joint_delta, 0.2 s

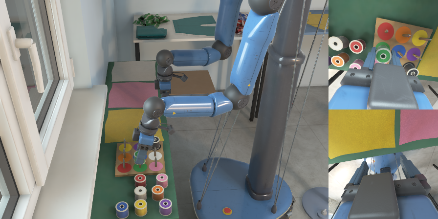R joints -28 -1 104 0 -103 28, 386 -52 816, 0 0 -100, 0 -100 0, 94. L joints 15 4 97 4 -86 -16, 506 318 816, 26 0 -97, -1 -100 -1, 41. Torso joints 703. Base. Camera 480 1312 1682, -5 -83 -55, -100 7 0

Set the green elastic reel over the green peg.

L500499491500510499497 B500500500
